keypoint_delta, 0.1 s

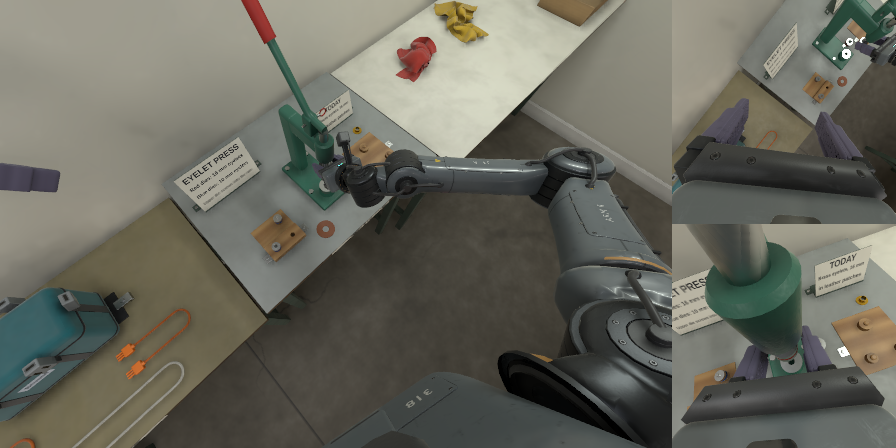R -28 590 405, -44 59 68, 84 0 54, 46. L -416 280 183, 13 91 40, 95 -1 -30, 94. Base. Camera 750, 0 93 36, 100 0 0

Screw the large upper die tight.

R460500486567499556587498504 L500500500 B500500500
